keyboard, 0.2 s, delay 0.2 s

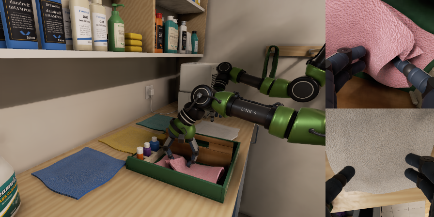R 278 304 942, 0 100 -1, 57 1 82, 71, tips 0 -45 145, 12 44 147, -12 43 146. L 72 354 597, 2 100 0, -98 2 21, 39, tips 0 29 146, 12 -28 147, -12 -28 146. Base. Camera 386, 1 27 96, 100 -2 0

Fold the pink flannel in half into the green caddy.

L> a3 w1 z44 thumb 0 18 -1 index 0 -19 -1 middle 0 -12 1
